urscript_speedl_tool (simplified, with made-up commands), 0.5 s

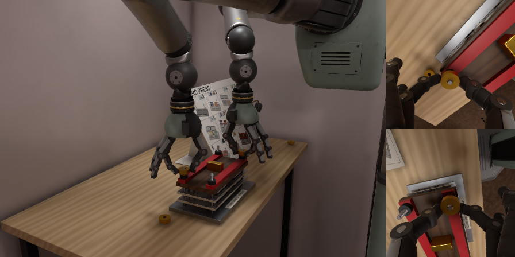R 135 330 935, 0 100 0, 79 0 -62, 20, tips 0 -20 144, 23 78 145, 0 18 145, -23 77 145. L -29 327 807, 0 100 0, 99 0 15, 26, tips 0 22 144, 23 -79 145, 0 -22 147, -23 -78 145. Base. Camera 1250, 0 27 96, 100 2 0

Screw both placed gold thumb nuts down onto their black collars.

right: speedl(in_tool([0.000, 0.000, 0.000, 0.00, 0.00, 0.00]), a=5)
right: rq_move(246)
right: set_thumb([0.000, 0.000, 0.000])
right: set_index([0.000, 0.000, 0.000])
right: set_middle([0.000, 0.000, 0.000])
right: set_ring([0.000, 0.000, 0.000])
left: speedl(in_tool([0.000, 0.000, 0.000, 0.00, -0.01, -1.82]), a=5)
left: rq_move(178)
left: set_thumb([0.000, 0.011, 0.001])
left: set_index([0.000, -0.041, -0.027])
left: set_middle([0.000, -0.013, -0.002])
left: set_ring([0.000, -0.040, -0.025])
set_base([0.000, 0.000, 0.000])
